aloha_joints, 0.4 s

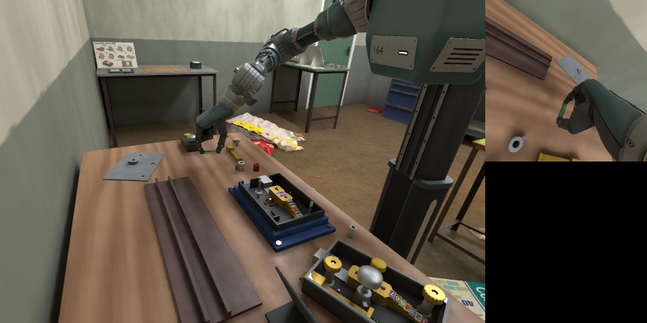R joints 46 61 -76 122 22 -63 70, 468 -167 48, 2 0 -100, 100 6 2, 19, tips 15 24 125, 15 70 126, 7 44 64, -10 42 58, -22 41 52. Torso joints 814. Base. Camera 508 532 361, -17 -88 -45, -98 17 4
[0.798, 1.057, -1.333, 2.130, 0.384, -1.101, 1.228, 0.19, 0.015, 0.024, 0.125, 0.015, 0.070, 0.126, 0.007, 0.044, 0.064, -0.010, 0.042, 0.058, -0.022, 0.041, 0.052, 0.814, 0.000, 0.000, 0.000]

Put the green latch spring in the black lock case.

[0.876, 1.041, -1.438, 2.194, 0.462, -0.851, 0.879, 0.04, 0.015, 0.032, 0.123, 0.016, 0.062, 0.124, 0.007, 0.044, 0.065, -0.011, 0.042, 0.058, -0.021, 0.041, 0.052, 0.814, 0.000, 0.000, 0.000]
